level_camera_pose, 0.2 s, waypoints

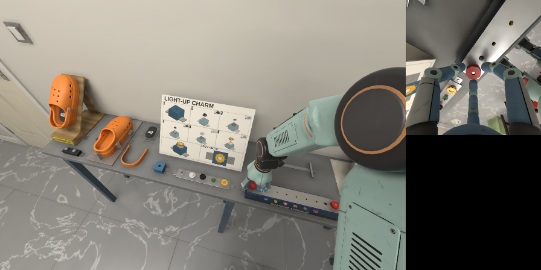R 209 668 306, 0 100 0, -15 0 -99, 36, tips 0 -26 147, 22 13 147, -23 13 147. Base. Camera 730, 0 76 65, 100 0 0
R552667326500600500485500401036t500500500i500500500m500500500 B500500500

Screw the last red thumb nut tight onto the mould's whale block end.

R552667327500600500481500402027t500505500i496498500m504498500
